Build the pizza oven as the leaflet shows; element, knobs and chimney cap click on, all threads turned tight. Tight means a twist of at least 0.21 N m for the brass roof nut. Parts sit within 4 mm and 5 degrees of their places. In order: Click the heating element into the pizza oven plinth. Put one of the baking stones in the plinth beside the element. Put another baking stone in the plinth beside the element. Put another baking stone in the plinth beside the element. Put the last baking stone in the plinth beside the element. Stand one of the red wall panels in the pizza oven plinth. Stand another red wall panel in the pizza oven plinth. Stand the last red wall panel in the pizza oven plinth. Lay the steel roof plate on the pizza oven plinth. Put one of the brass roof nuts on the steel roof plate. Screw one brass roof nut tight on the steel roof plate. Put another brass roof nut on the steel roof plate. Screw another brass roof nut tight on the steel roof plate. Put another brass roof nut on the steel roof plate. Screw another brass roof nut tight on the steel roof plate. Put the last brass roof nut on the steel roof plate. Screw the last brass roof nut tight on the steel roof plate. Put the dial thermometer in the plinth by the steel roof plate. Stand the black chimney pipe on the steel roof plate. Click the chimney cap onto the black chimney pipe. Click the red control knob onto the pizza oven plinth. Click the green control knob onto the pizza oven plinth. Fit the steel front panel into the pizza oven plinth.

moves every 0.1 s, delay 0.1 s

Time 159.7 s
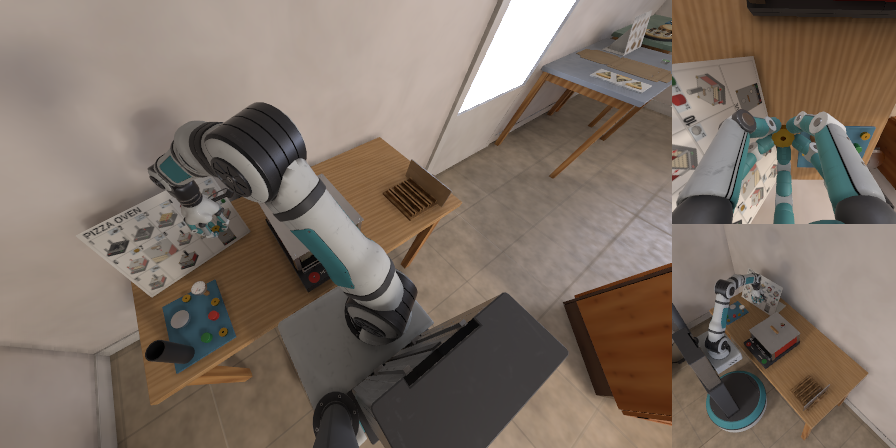C555 R400656357500600500472500404022t500481645i517494645m510514645r489515645l482494645e476545311

R538475543501469500500
R537475543501471500500
R536478542500474499500
R535483540500477499500
R531500535501482500500
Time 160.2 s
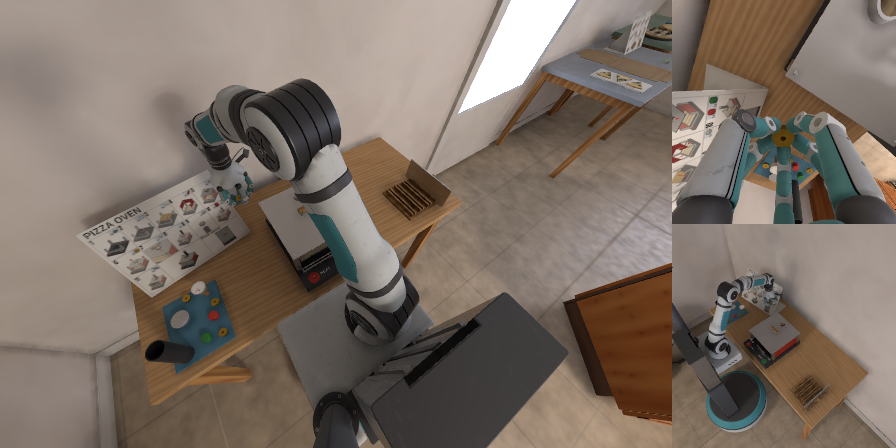C555 R420644380500600499524499403022t500481645i517494645m510514645r489515645l482494645e487541316

R525515528501486500500
R516523517500492500500
R507520508500497500500t500506497i490504495m497492497r506490495l510504495
R503512501
R502504500m497492496r506490494
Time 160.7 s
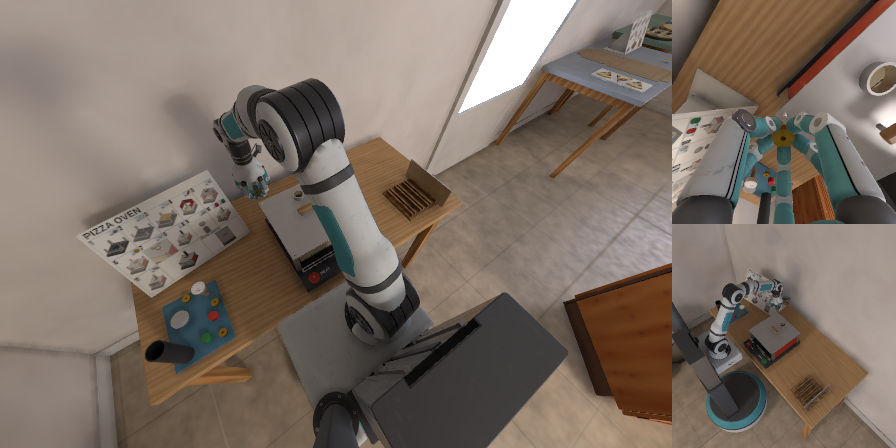C555 R429653391500600499541499409022t500480645i518494646m511515645r489516646l482494645e489543322

hold
hold
hold
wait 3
R502506499
R502514499501499500500
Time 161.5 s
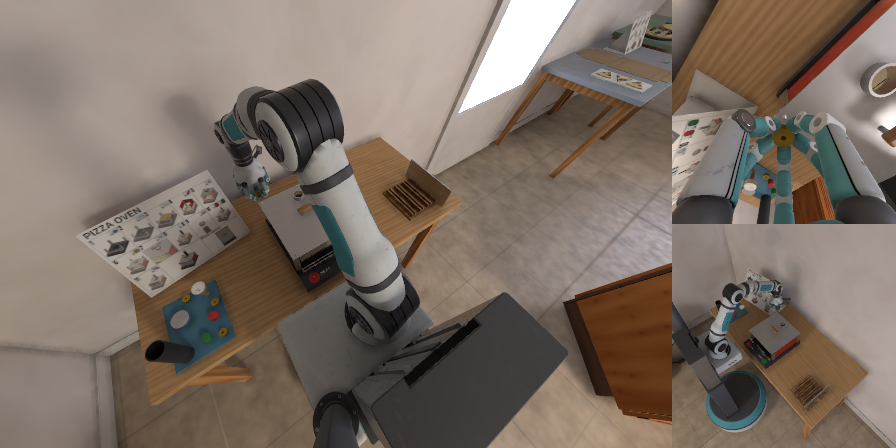C555 R429653391500600500541500409022t500480645i518494646m511514645r489515646l482494645e489544323

R502518499
R502517499
R502512499
R501507499
R501504500
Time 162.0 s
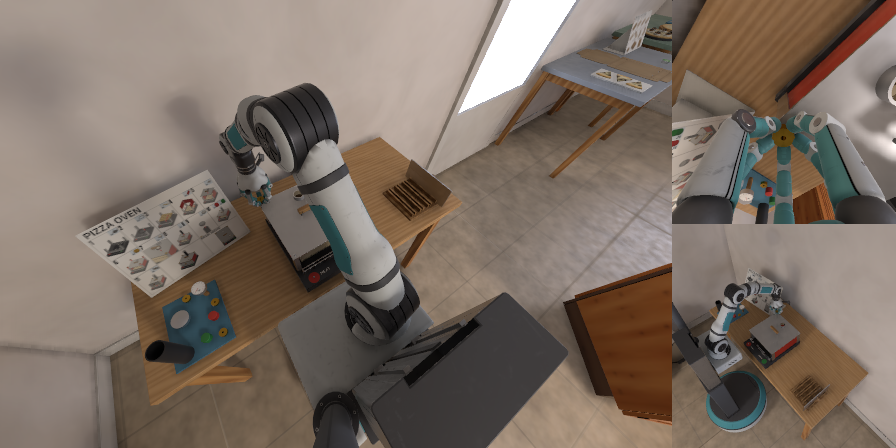C555 R429661391500600500542500409022t500480645i518494646m511514645r489515646l482494645e487546325

R501504500i489505494m495493496l510502495
hold
hold
R501500500500522501500t500508496i486506491m493489493r508487492l514504492
R501499500500544501500
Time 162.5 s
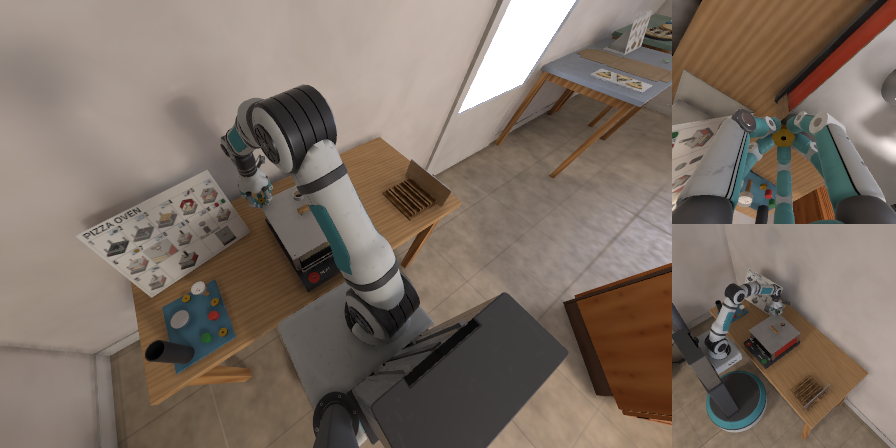C555 R429663391500600500542500409022t500480645i518494646m511515645r489516646l482494645e486547325

R501499500500553501500t500510495i483507490m492488492r509485490l516504491
R501499500500553500500t500511494i482507489m490486491r511483489l518505490
R501499500500553500500
R501499500500553500500
R501499500500553501500i482508489r510483489
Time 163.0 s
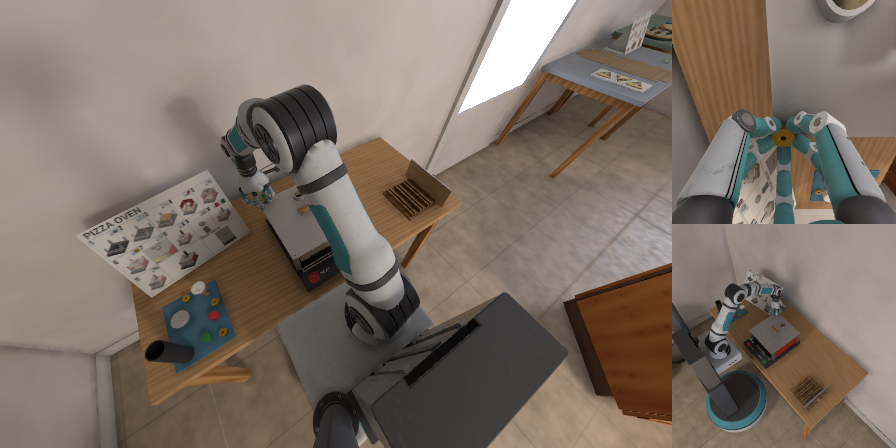C555 R429663391500600500463500407021t500481645i518494645m510514645r489515645l482494645e486547326

R501499500500553501500
R502499500500553500500
R502499500500552500500
R502499500500552500500
R502499500500553500500
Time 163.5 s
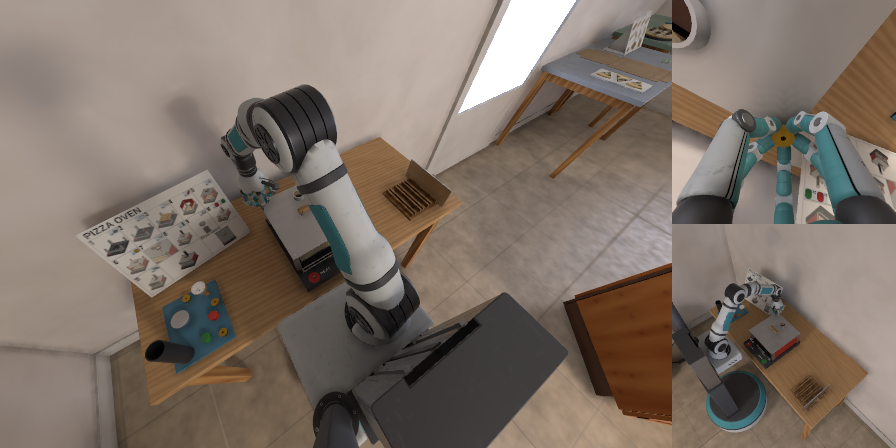C555 R429663391500600500401500488021t500481645i518494645m510514645r489515645l482494645e486547325

R502499500500553500500
R502499500500553501500
R502499500500553501500
R502499499500553500500
R502499499500553500500
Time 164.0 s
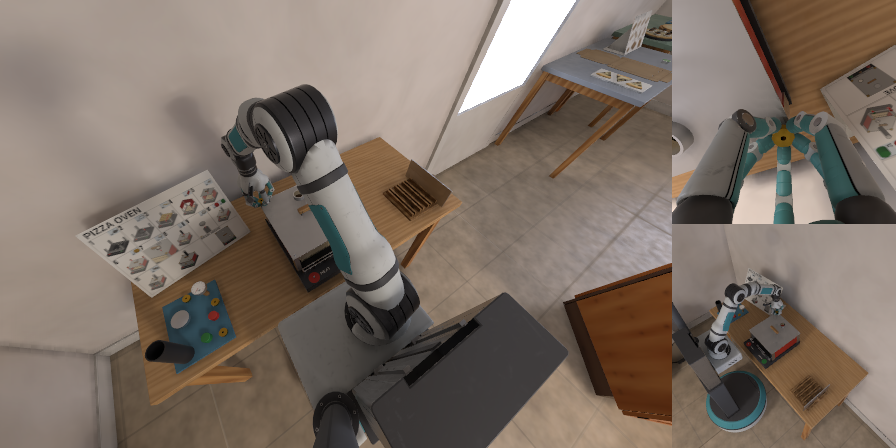C555 R429663391500600501435499576021t500481645i518494645m510514645r489515645l482494645e486547325

R502499499500553500500
R502499499500553501500
R502499499500553501500
R502499499500553500500m491486490l518505489
R502499499500552500500
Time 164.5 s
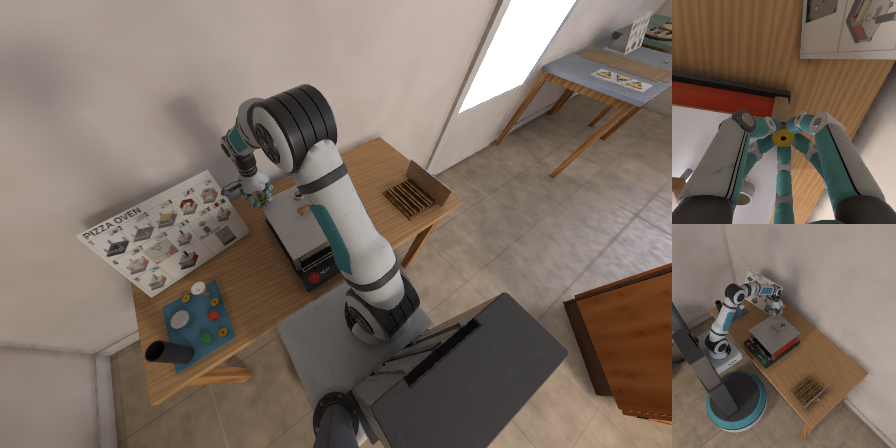C555 R429663391500600501528499596021t500481645i518494645m510514645r489515645l482494645e486546325

R501499499500552501500
R501499499500553501500
R501499499500553500500
R501499499500553500500
R501499499500553501500t500510495i484507490m492487491r509484490l516504491
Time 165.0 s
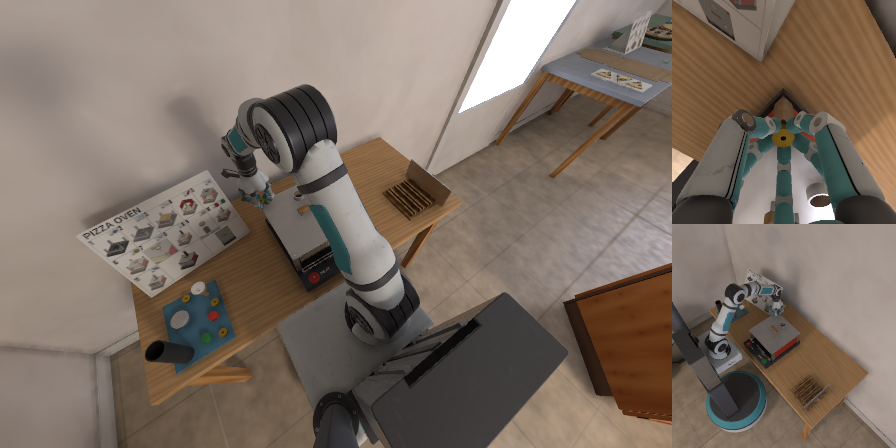C555 R429664391500600501595500531021t500481645i518494645m510514645r489515645l482494645e486547325

R501499499500553501500t500504498i493503496m496494496r504493496l507502496
R501498499500553500500t500499500i500500501m499500500r500500501l500500501
R501498500500539500500i501500500m500501500r500501500l499500500
R501499500500518500500r499500500
Rt500499499i500500499m500501499r499500499l499499499
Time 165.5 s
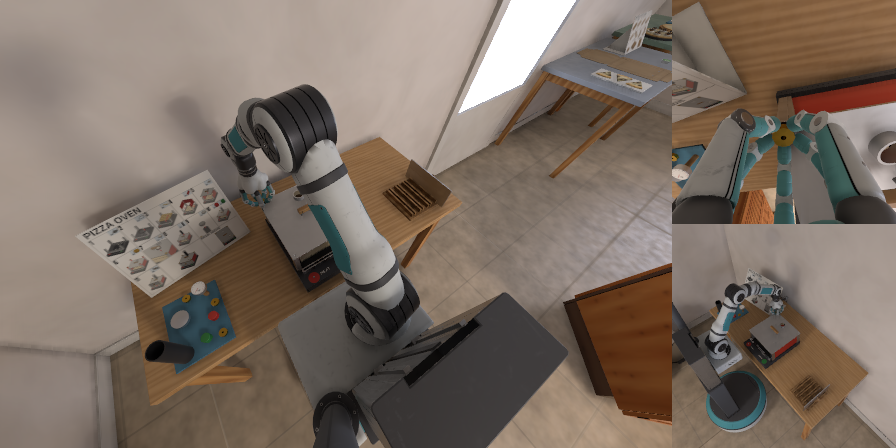C555 R429663391500600500583500444025t500479646i519493647m512515646r489517646l481494646e486547325

Rt500498499i501500499m501501499r499501499l499499499
Rr499501499
R501499499500486501500t500499500i501500499
R501498499500465500500i501500500
R502498500500451500500
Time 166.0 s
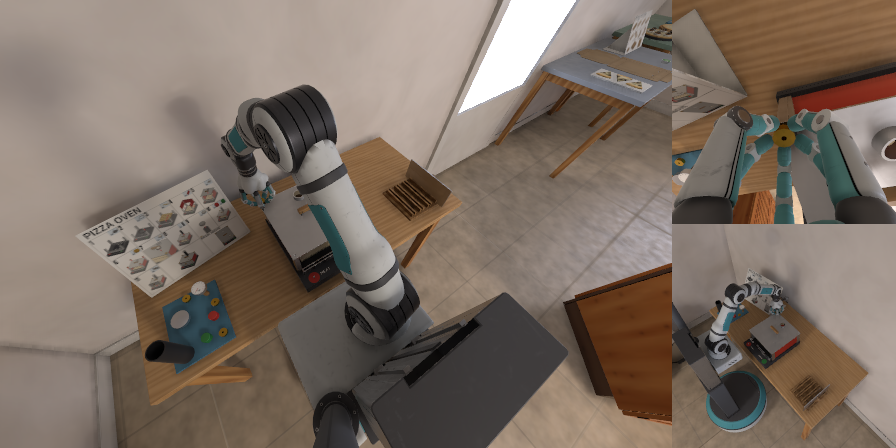C555 R429664391500600500585500447028t500477645i520493645m513517645r487518645l480493645e486547325

R501499500500447500500t500501500
R501499500500446500500m499499500
R501499500500446500500t500500501m500501501l499500501
R502499500500446500500t500499501i501500501m501502501r499501501
R502499500500447500500
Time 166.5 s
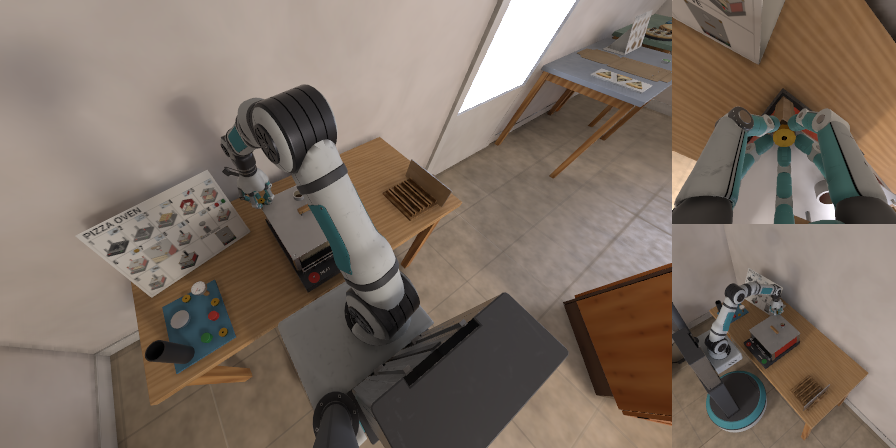C555 R429663391500600500592500539028t500478645i521493645m513517645r487518645l479493645e486547325

R501499499500447500500i501500500l499500500
R501499499500446500500t500499500i501500500l499499500
R501499500500446500500t500498501m501501501r499501501l498499501
R502499500500447500500i502500501
R502499500500447500500
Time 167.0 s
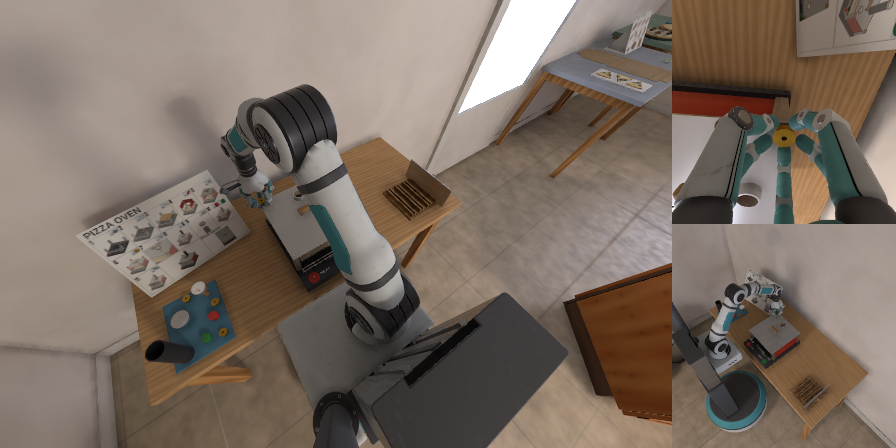C555 R429663391500600501517499599031t500476646i522493646m514519646r486519646l478493646e486547325

R502499500500446500500
R501499499500446500500m500501500
R501499499500446500500
R501499500500447500500
R502499500500447500500
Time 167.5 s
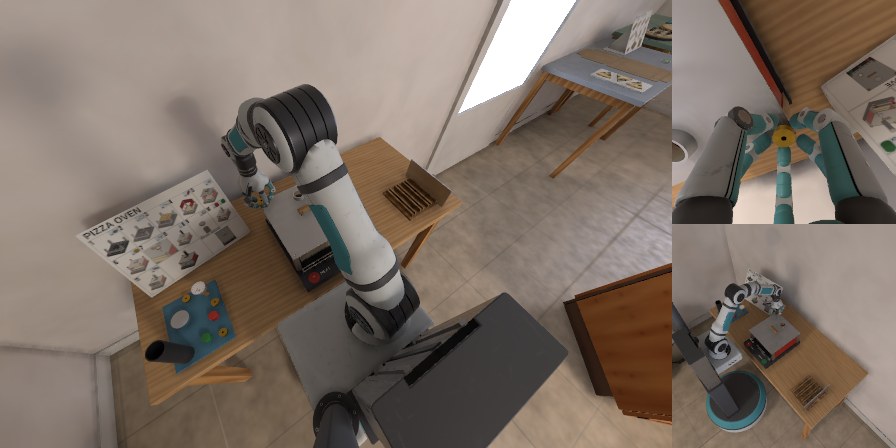C555 R429663391500600500426499568033t500475647i524493647m514520647r486520647l477492647e486546325

R502499500500446500500
R501498499500446500500
R501499499501447500500
R501499500501447500500
R502499500500446500500
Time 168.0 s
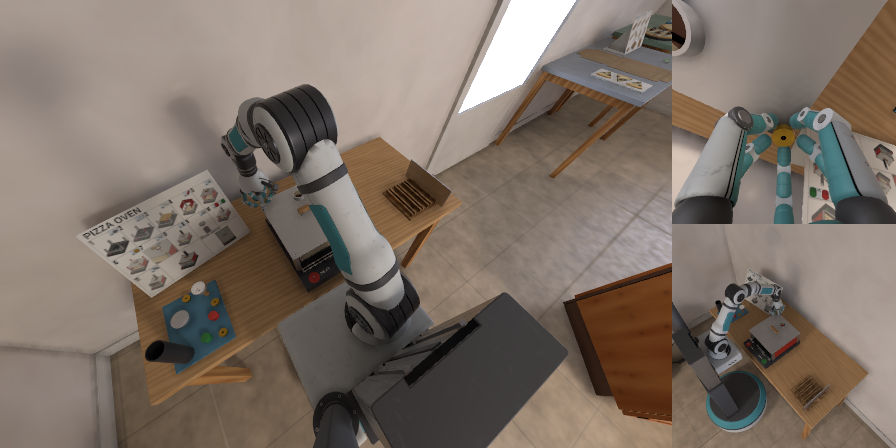C555 R429663391500600500403500475034t500475647i524493647m514520647r486520647l477492647e486546325

R502499500500446499500
R501499500500446500500
R501499499500447500500t500503500i497501500m498497500r502497500l503501500
R501499499500447500500t500505500i495501500m497496500r503496500l505502500
R501499500500446500500t500501499i498500499m499498499r501498499l502501499
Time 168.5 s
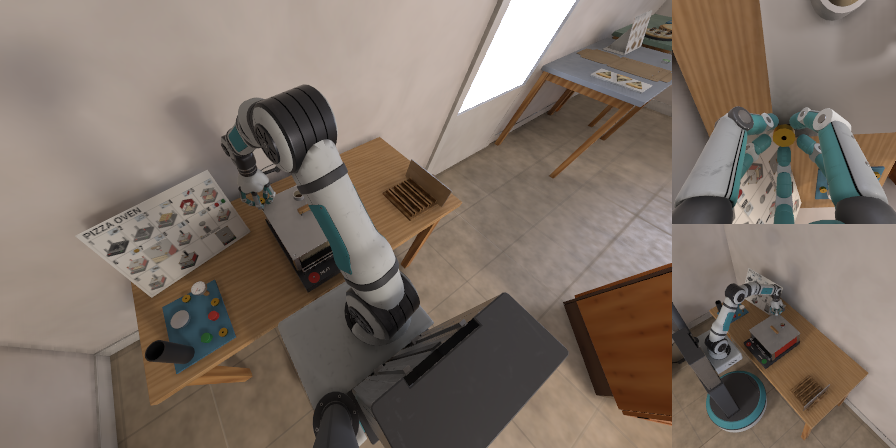C555 R429663391500600500468500405033t500476647i523493647m514520647r486519647l477492647e486547325

R501499500500446500500t500506497i491502496m495493496r505493496l508503496
R502499500500460500500t500502500i499500500m499498500r501499500l502501500
R502498500500500501500t500505498i493502497m496494497r505493496l507502497
R502498500500536501500t500510495i486505493m492488493r510487492l513505493
R502499500500551500500t500514492i480507488m488483488r513482487l520506488
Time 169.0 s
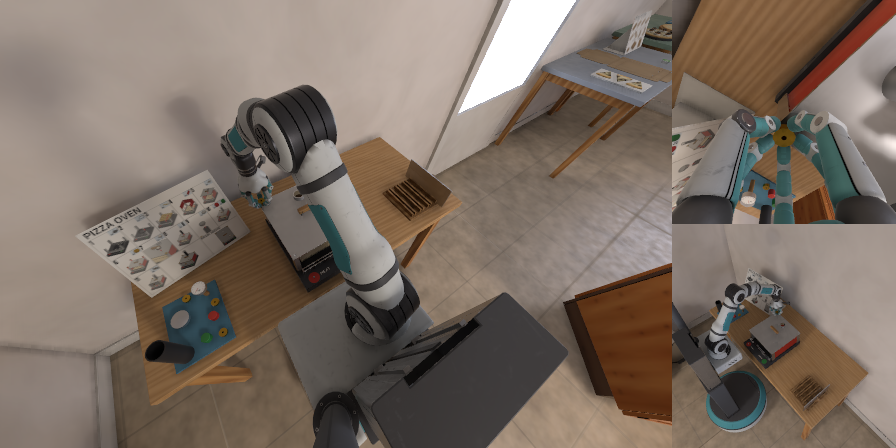C555 R429663391500600500533500406025t500480646i519493646m511516646r488516647l481494646e486547326

R501499500500553500500m489485489
R501498500501554500500i483508489l519504489
R501498499500554500500r511482488
R501498500500554500500r510482488
R502498500500554500500
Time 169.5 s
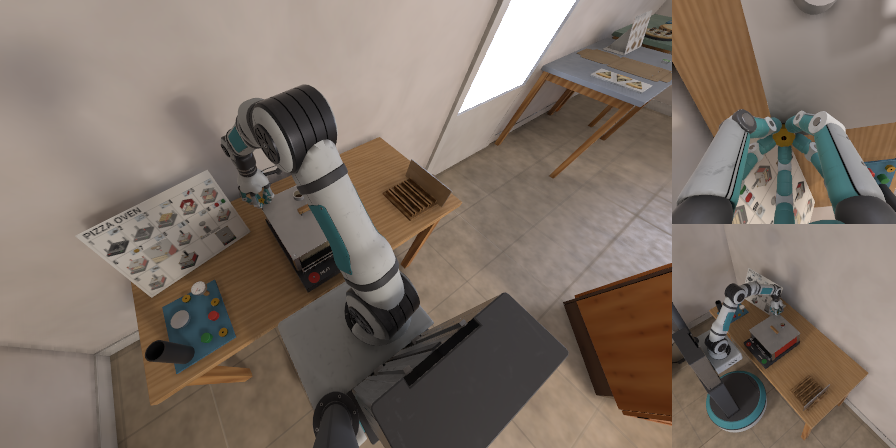C555 R429663391500600500441500420021t500481645i517493645m511515645r490516646l483495645e486547325

R502498500500553500500
R502498500500553501500
R502498499500554501500
R502498499500554500500
R501498499500554500500
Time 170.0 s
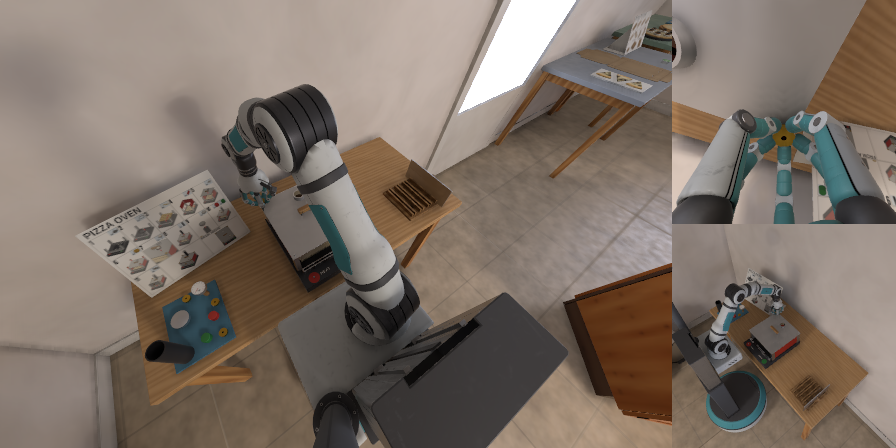C555 R429664391500600500400500506022t500481645i517493645m510515645r489515646l483495645e487546325

R501498499500554500500
R502498499500553500500i483509489r510482488
R502498500500553500500
R502498500500554501500
R502498499500554501500
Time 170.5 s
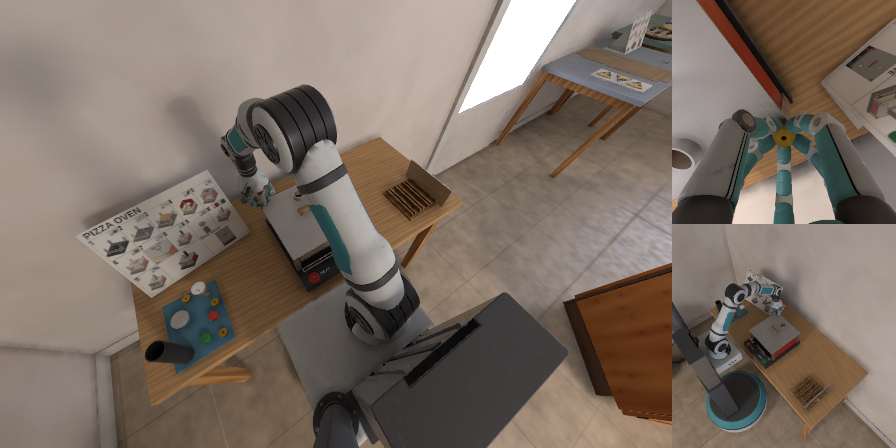C555 R429664391500600500451500587022t500481645i517494645m510515645r489515646l483495645e486547325

R501498499500554500500
R501498499500554500500
R501498499500553501500
R501498499500553501500
R501498499500554500500
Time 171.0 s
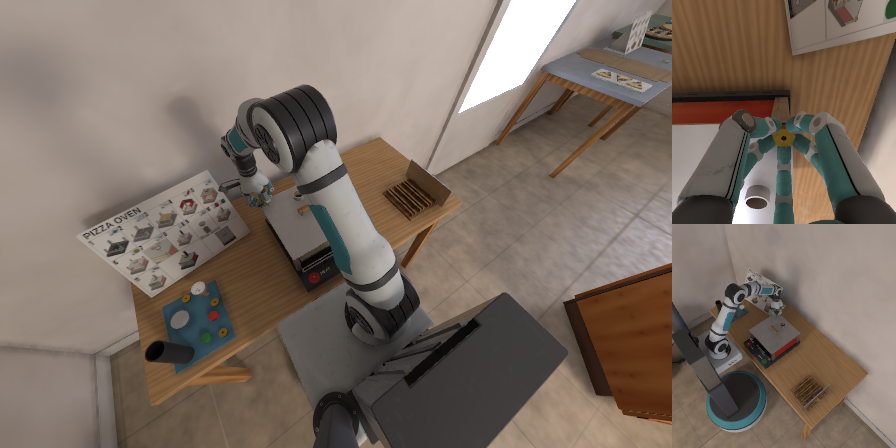C555 R429664391500600500547500588022t500481645i517494645m510515645r489515646l483495645e486547325

R501498499500554500500
R501498500500554500500i483510489r509481488l519504489
R501498500500553501500
R501498499500553501500t500510495i486508492m491488492r508485491l515503492
R501498499500554500500t500504498i495503497m497495497r504494497l506501497
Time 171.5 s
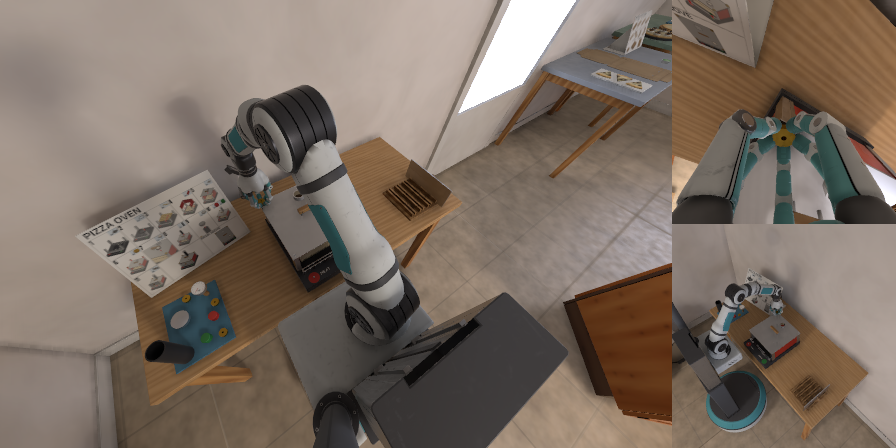C555 R429664391500600500598500518022t500481645i517494645m510515645r488515646l483494645e486547325

R501498499500553500500t500499500i500499500m501500500r501501500l500501500
R501498500500536500500r500501500l499500500
Rt500499500i500500499m500501500
R502499500500503500500i501501499r499500499l499499499
Rt500498499i502500499m500502499r498501499l498499499
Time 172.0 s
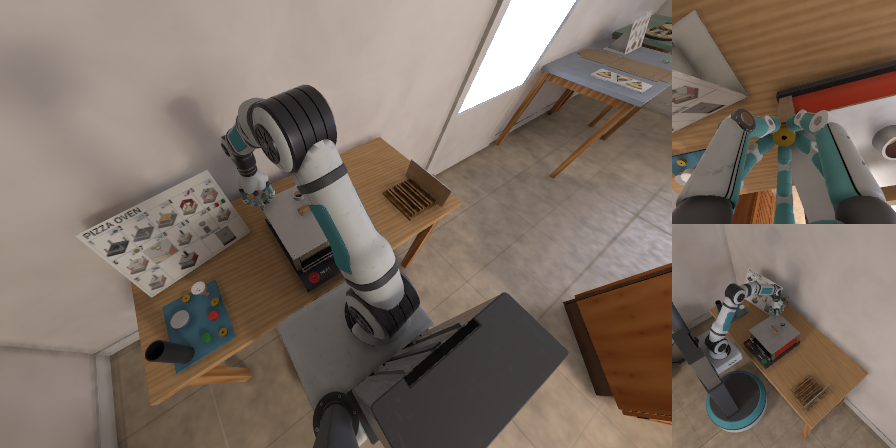C555 R429663391500600500581500441026t500479646i519492646m512516646r488517647l481495646e486547326

hold
R501499499501498500500t500499500i501500500l499499500
R501499499500482500500t500499501i502500501m501501501r499502501l498499501
R501499499500461500500t500499501i502500501m502502501l498499501
R502499500500449500500t500498501i502500501m502502501l498499501
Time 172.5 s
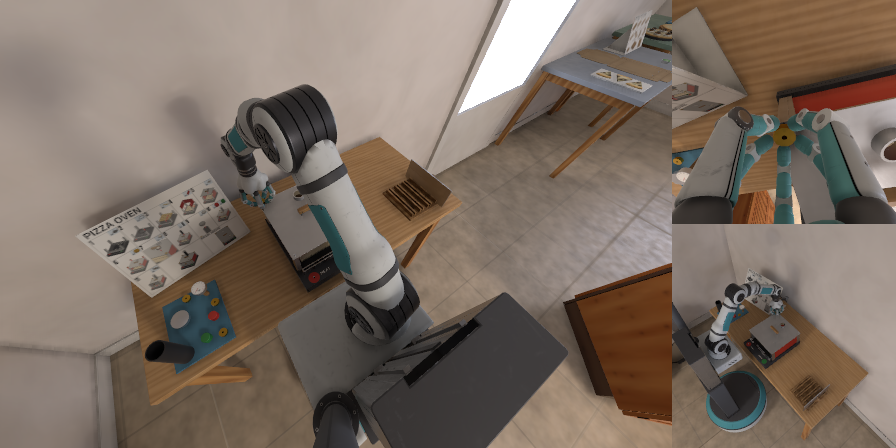C555 R429663391500600501583500444029t500477645i521493645m512518645r486518646l479494645e486547325

R502499500500447500500i502500501r499501500l498499501
R502499500500447500500m501501501
R501499500500446500500
R501499500500446500500
R501499500500446500500
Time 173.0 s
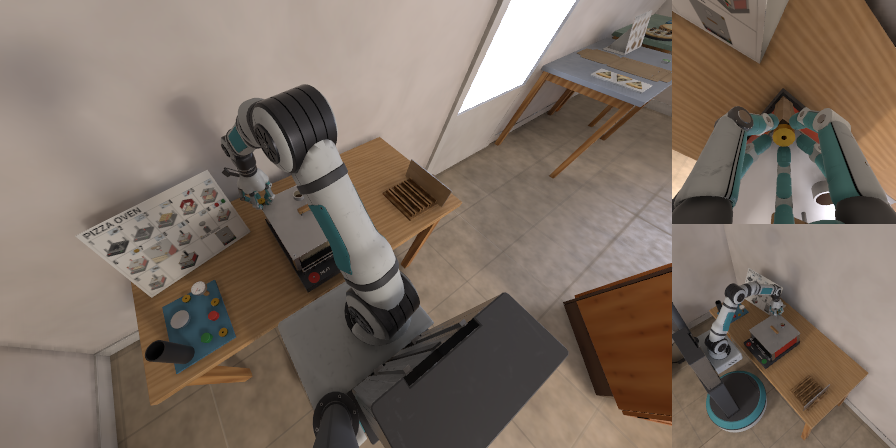C555 R429663391500600500590500543034t500476646i523493647m514520647r485520646l477492646e486547325

R502499499500447500500
R502499499500447500500
R501499500500446500500
R501499500500446500500
R502499500500447500500
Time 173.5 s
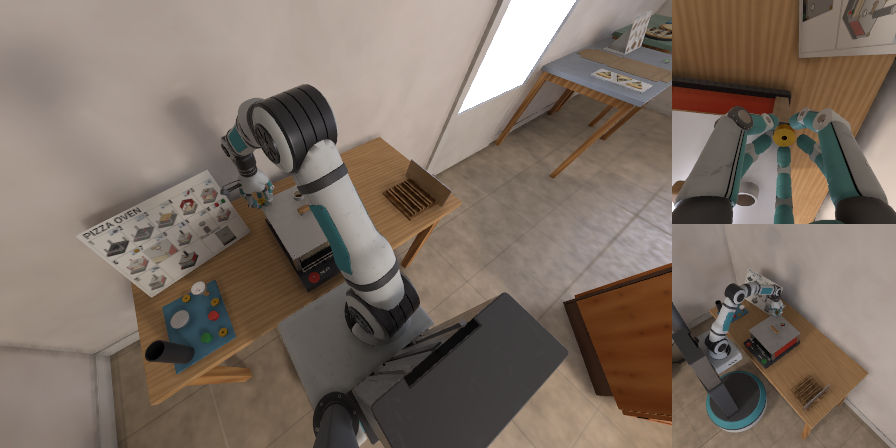C555 R429663391500600501513499599034t500476646i523493647m514520647r485520646l477492646e486547325

R502499500500447500500
R501499499500446500500
R501499499500446500500
R501499499500447499500
R502499500500447499500
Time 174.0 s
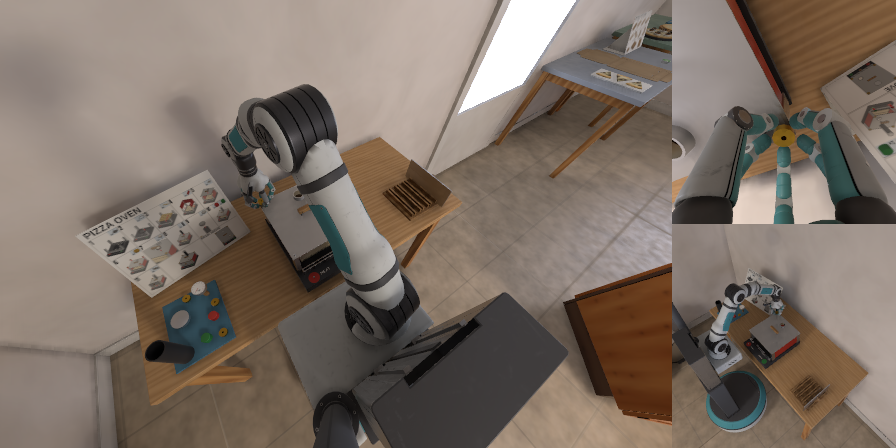C555 R429664391500600500424499565034t500476646i523493647m514520647r485520646l477492646e486546325

R501499500500446500500
R501499500500446500500
R501499500500447500500
R501499500500447500500
R502498500500447500500
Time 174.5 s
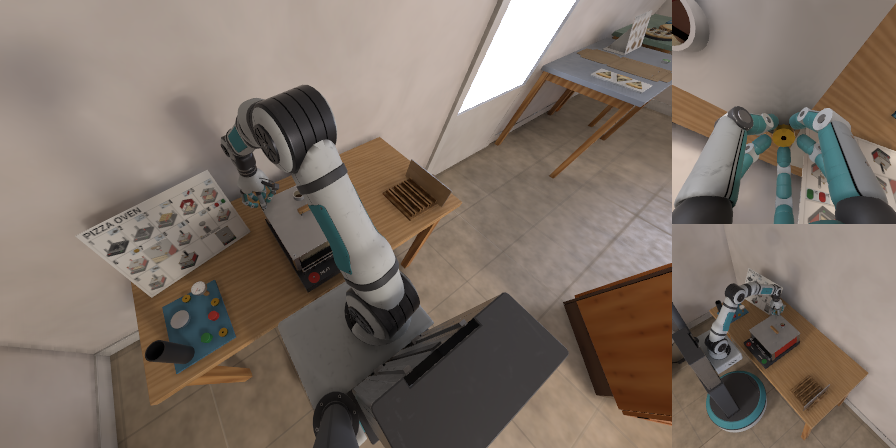C555 R429664391500600500404500471034t500476646i523493647m514520647r485520646l477492646e486547326

R502498499500446500500
R502499499500446500500i499500500m500499500
R501499500500447500500t500503500i496501500m498496500r502497500l503501500
R501499500500447500500t500504500i495501500m497496500l505501500
R501499500500446500500t500504500i496501500r503496500
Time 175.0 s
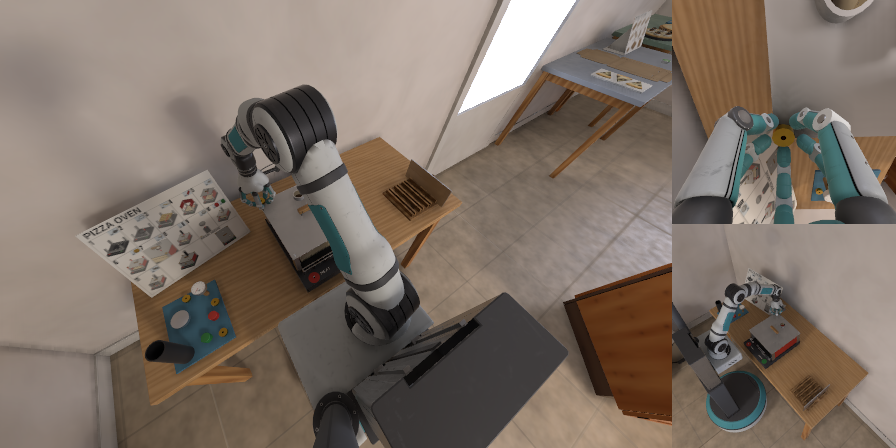C555 R429663391500600500472500404033t500476646i523493647m514520647r486520646l477493647e486547326

R501499499500446500500t500502499i496501498m497497498r502497498l503501498
R501499499500467501500t500506497i490504494m494491494r506492495l509503495
R502499500500508501500t500511494i483506490m490485490r510487491l516505491
R502499500500540500500t500514493i481506489m489483489r511485490l518506490
R501498500500553500500
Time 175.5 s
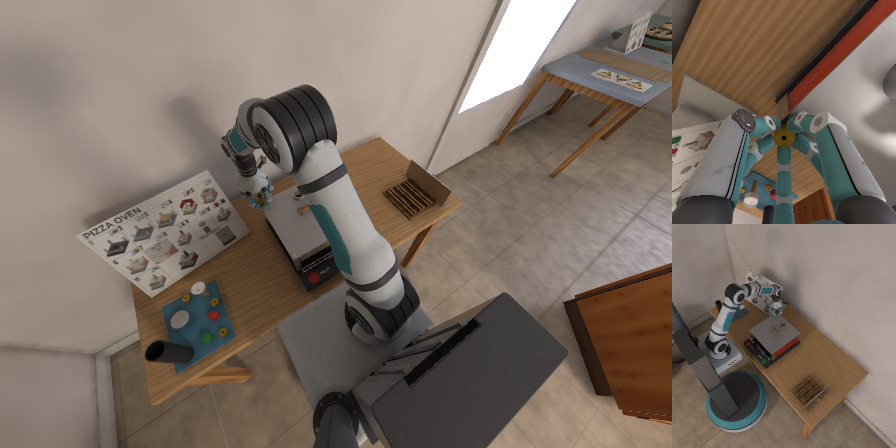C555 R429664391500600500530500405023t500480646i518494645m510516645r489515645l482494645e486547325

R501498500500554500500m491484490r509486491
R502498500500554500500
R502498500500554500500
R502498500500554501500
R502498499500553501500
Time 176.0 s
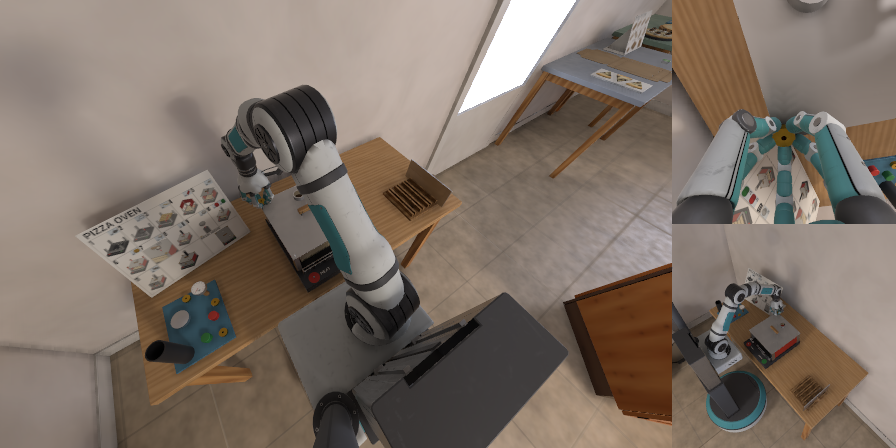C555 R429664391500600500437500422022t500481645i517494645m510515645r490515645l483494645e486547326

R502498499500553500500
R501498499500554500500r508485491l517504490
R501498499500554500500
R502498499500554500500
R502498500500553500500
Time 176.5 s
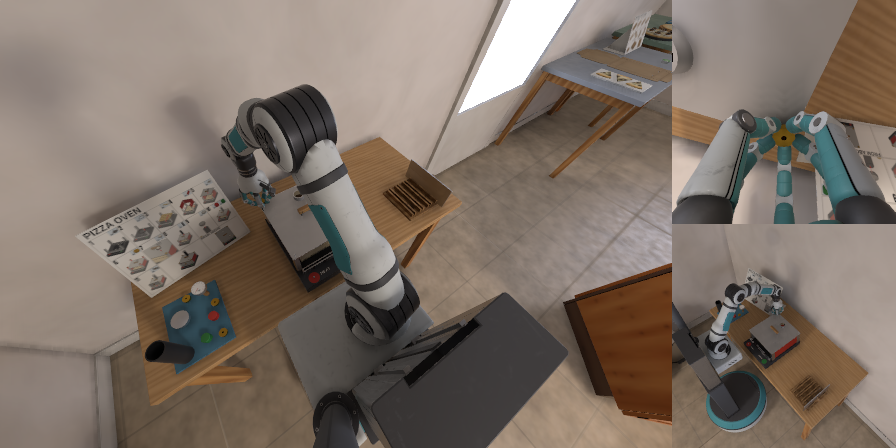C555 R429664391500600501401500511022t500481646i517494645m510515645r490515645l483494645e486547325

R502498500500553501500
R502498499500554501500
R501498499500554500500
R501498499500554500500t500513493i483506490r507484490
R501498499500554501500
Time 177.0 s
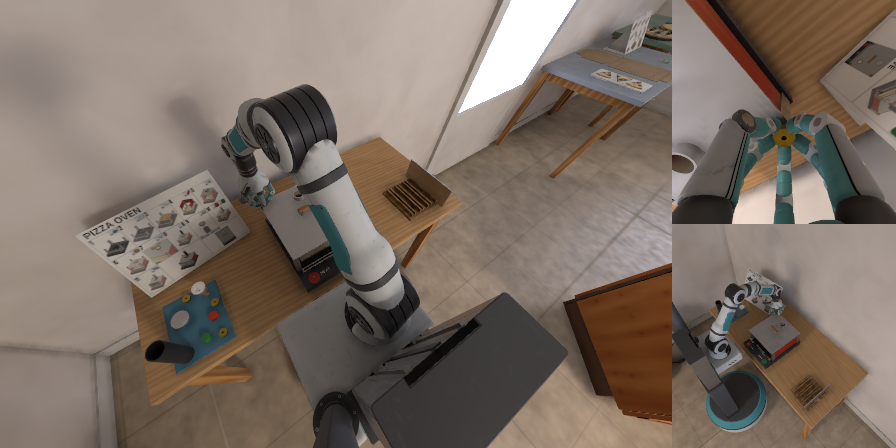C555 R429664391500600500455500589022t500481646i517494645m510515645r490515645l483494645e486547325

R502498499500553501500
R501498499500553500500
R501498499500554500500m492483489
R501498499500554501500
R501498500500554501500
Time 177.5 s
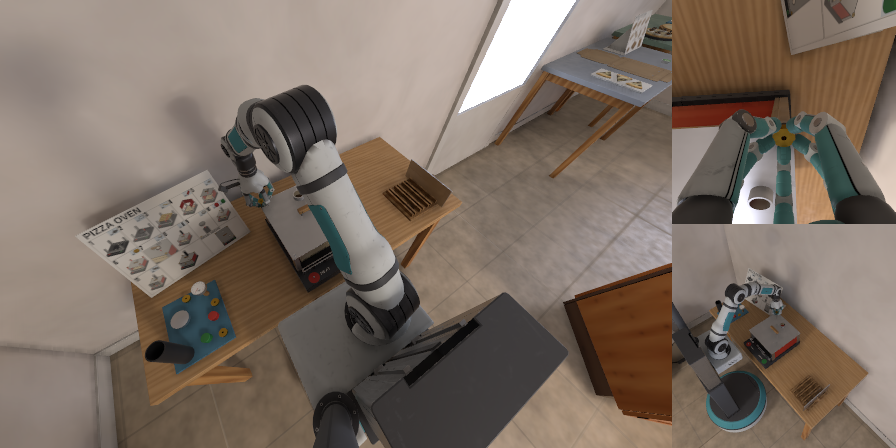C555 R429664390500600500550499586022t500481646i518494645m510516645r489515645l483494645e486547325

R501498500500554500500
R501498499500553500500
R501498499500553500500
R501498500500554501500t500509495i488504494m495488494r505489494l512504494
R501498500501554501500t500503498i496501498m498496498r502497498l504501498
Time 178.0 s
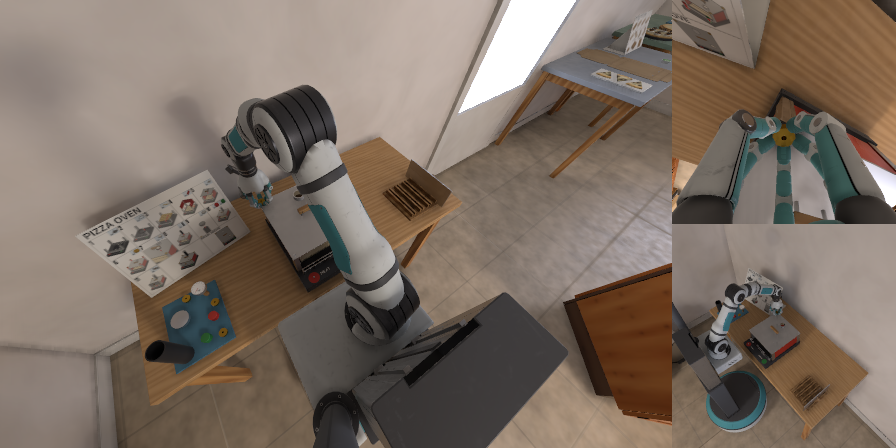C555 R429664390500600500600500505022t500481646i518494646m510515645r489515645l483494645e486547325

R501498500501550500500t500499500i501500500m500501500r500501500l499500500
R501498500500531500500
R501498500500512500500t500499500m500500499r499500500
Ri501500500m500500499l499499500
Rt500498499i502500499m501501499r498500499l499499499
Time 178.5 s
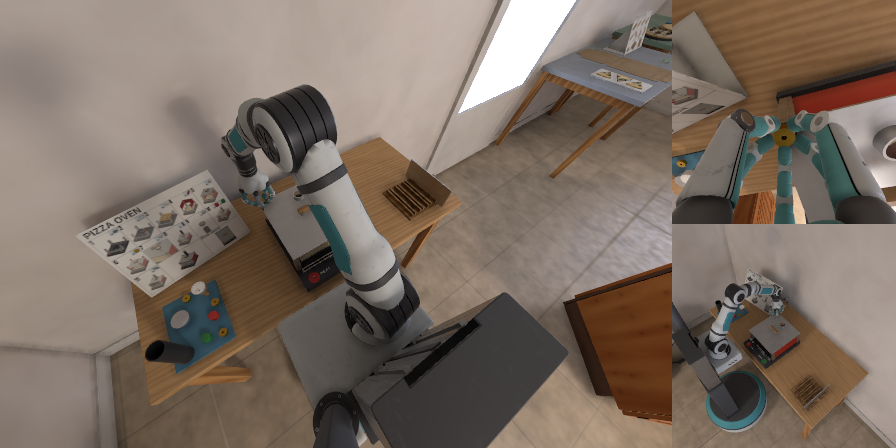C555 R429664391500600501580500440026t500479646i519494646m511517646r489517646l481494646e486547325

R502499499500496500500l499499499
R502499499500478500500t500499500m501501500r498500499l499499500
R501499500500458500500r499500500
R501499500500449500500t500499501i502499501m502502501r499501501l498500501
R502500500500448500500r500502501l498500501
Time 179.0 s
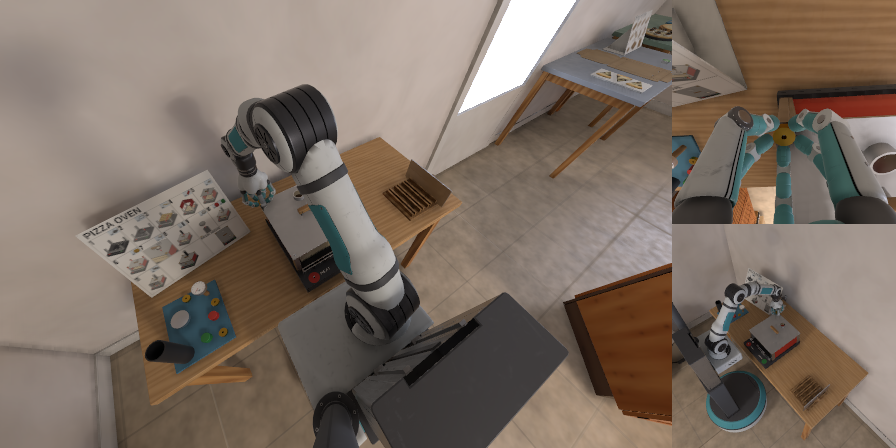C555 R429663391500600501595500468029t500477645i521494645m512518645r487517645l480493645e486547325

R502499499500448500500i502499501r500502501l498500501
R502499499500448500500t500499501m501501501r499502501l498500501
R501499500500447500500
R501499500500447500500
R501499500500448500500m501500500
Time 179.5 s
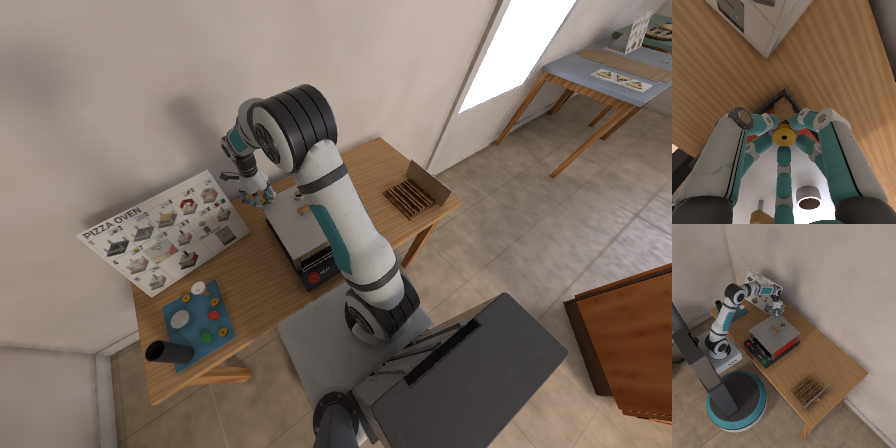C555 R429664391500600501579500561033t500476647i523493646m514520647r486520646l477493646e486546325

R502499499500448500500
R502499500500447499500
R501499500500447499500
R501499500500448500500
R501499500500448500500
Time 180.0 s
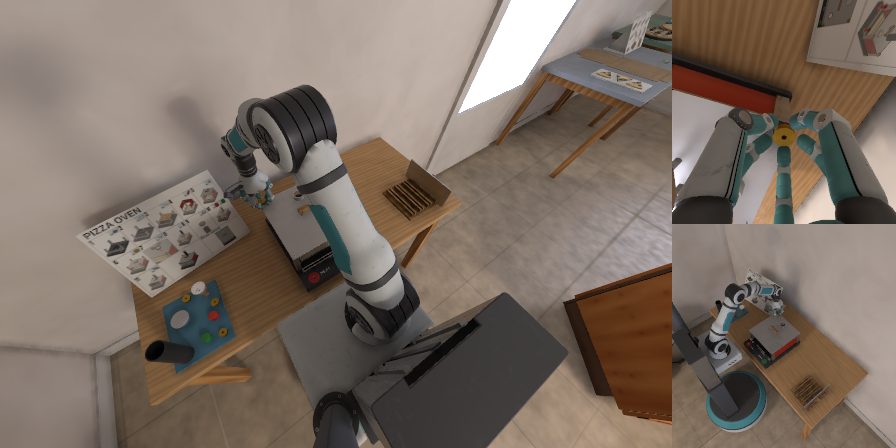C555 R429664391500600500494500600034t500475647i523493646m515520647r485520646l477493646e486547325

R502499499500447500500
R501499499500447500500
R501499500500448500500
R501499500500448500500
R502499500500447500500
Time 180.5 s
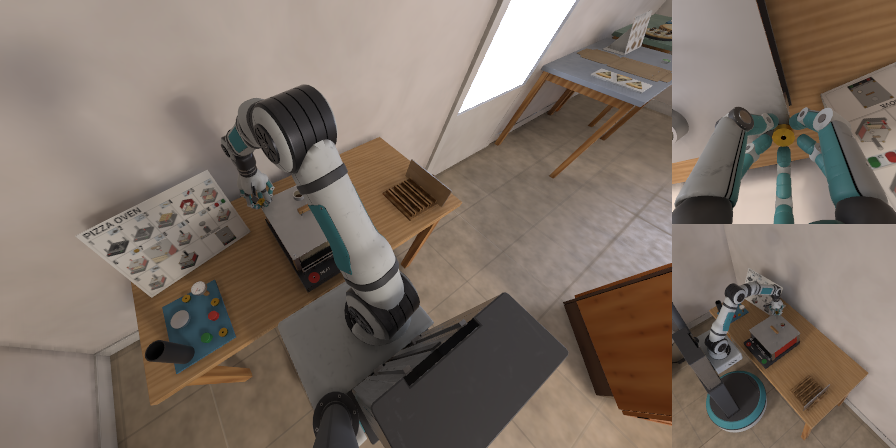C555 R429664391500600500414500551034t500475647i523493646m515520647r485520646l477493646e486547325

R502498500500447500500
R502499499500448500500
R501499499500448500500
R501499500500447500500
R501499500500447500500
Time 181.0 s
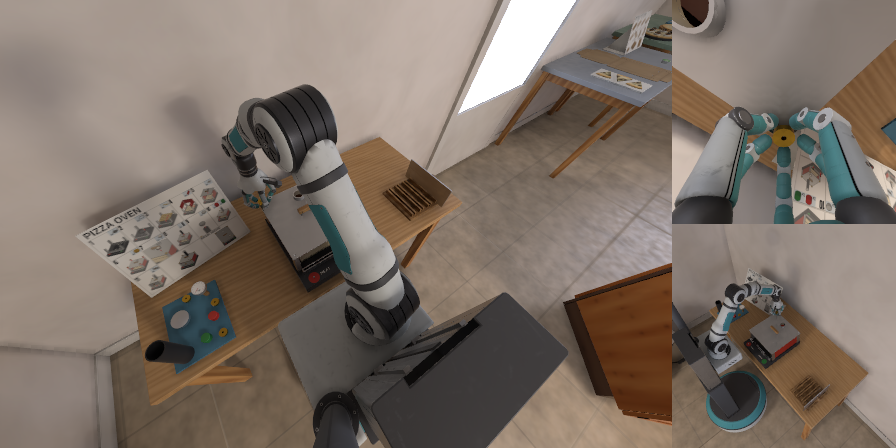C555 R429664391500600500410500457034t500475647i523493646m515520647r485520646l477493646e486547326

R501499500501448500500
R501499499501448500500t500502500i500500501m499499500r501499501l501500500
R502499499500447500500t500505500i496501501m497496500r502497501l504501500
R502499500500447500500r503496500
R502499500500448500500t500502499i497501499m498498499r502497499l503501499
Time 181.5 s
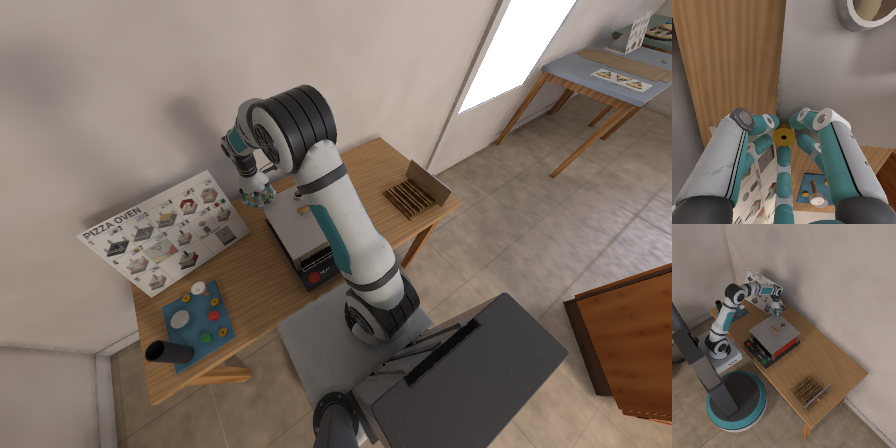C555 R429664391500600500485500401031t500477647i523493647m514519647r486519647l478493647e486547325

R501499500500455500500t500507497i491503495m494493496r506492495l509503496
R501499499500491500500t500501500i499500500m499499500r501499500l501500500
R501498499500531500500t500503498i496501498m498496498r503496498l504502498
R502498499500550500500t500508496i488504495m493489494r506490495l510504495
R502499500500553500500t500512494i484506491m490486491r509487492l515506492
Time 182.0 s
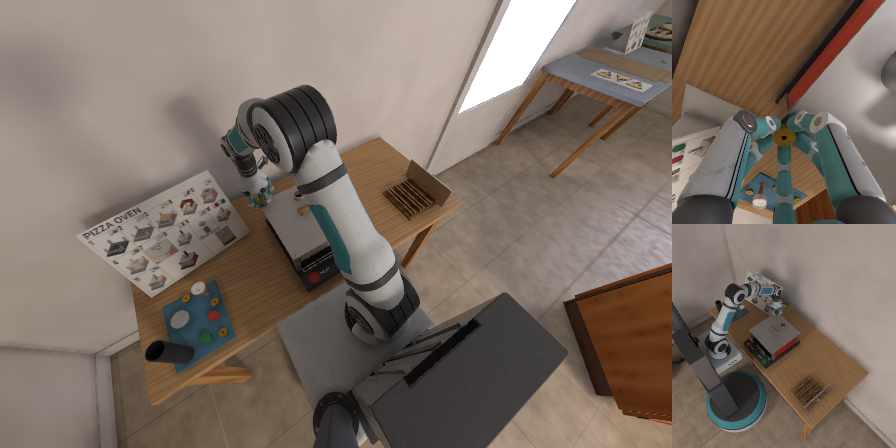C555 R429664391500600500520500402025t500480647i519493646m512517647r489516646l481493646e486547325

R502499500500554501500t500512494r508487492l514505492
R501498500500554501500t500511494i486505492m492488492r507488492
R501498499500554500500t500509495i487505493m493489493r506489493l512504493
R501498499500554500500t500509496r506490494l511504494
R502498499500554500500i488505493
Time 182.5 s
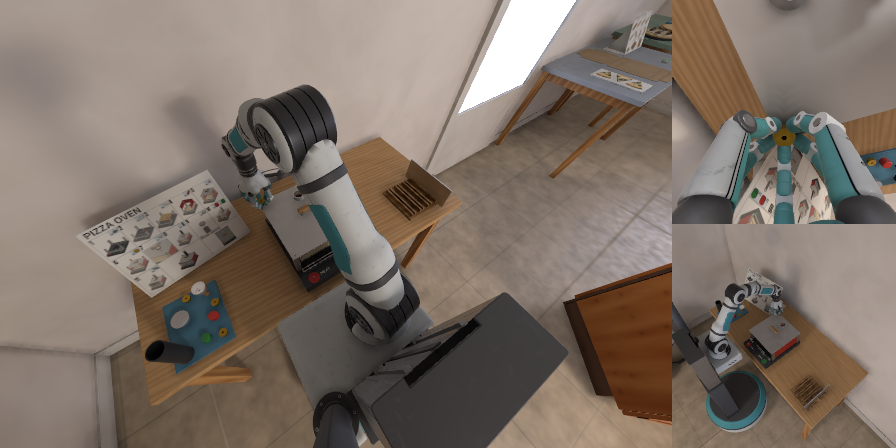C555 R429664391500600500429500430022t500481646i518494646m511516646r489515646l483494646e486547325

R502498500500553500500l511505494
R502498500500553500500t500508496m494489494l510505494
R501498499500554501500i489504494m495490495r505491495l509504495
R501498499500554501500t500506496i491503495m496491495r504492495l508503495
R501498499500554500500t500506497m496492496r504493496l508503496
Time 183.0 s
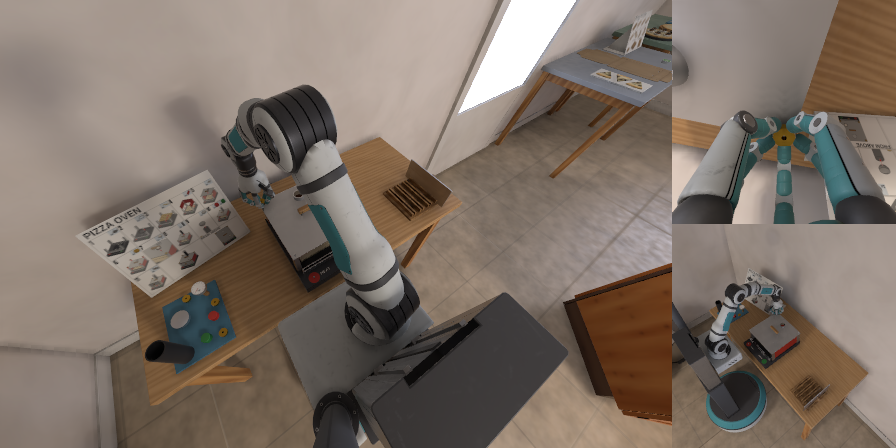C555 R429664391500600500402500522022t500481646i518494646m511516646r489515646l482494646e486547325

R501499500500553500500
R501498500500553500500t500509496i489505494m493489494r506490494l511504494
R502498500500554501500t500510495i487505493m492488493r507488493l513505493
R501498500500554501500l512505493
R501498499500554500500i488505493m493489493r506489494
